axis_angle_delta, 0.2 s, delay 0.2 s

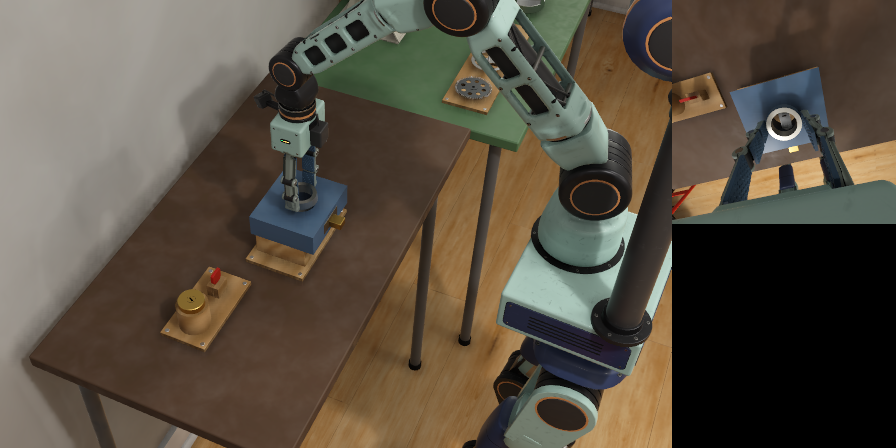R 527 43 134, 0 0 -100, 6 -100 0, 58. Base. Camera -105 1085 1299, 33 -61 -72, -88 -47 0

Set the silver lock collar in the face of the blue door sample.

position: 0.1 0.0 -1.0; rotation: 0.12 -0.98 -0.14 0.2; gripper: 4.8
base: 0.0 0.0 0.0
